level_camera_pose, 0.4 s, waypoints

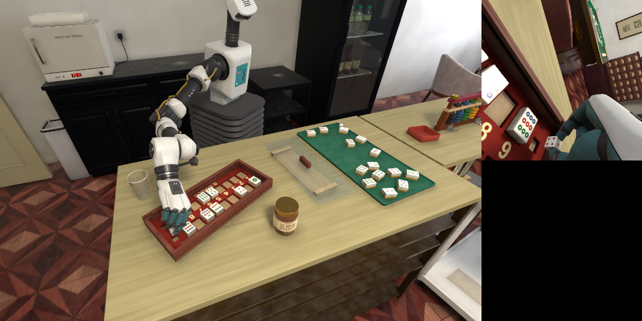R -205 551 430, -31 88 -36, 70 -4 -71, 4, tips 15 34 124, 15 60 126, 7 46 63, -10 43 56, -22 42 51. Base. Camera 611, -2 60 80, 100 3 0
R449638357469588464570496429004t500500500i500500500m500500500r500500500l500500500 B500500500

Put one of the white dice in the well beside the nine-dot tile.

R448645357470588463570494429000t502514495i502486495m500499501r500499500l501500500
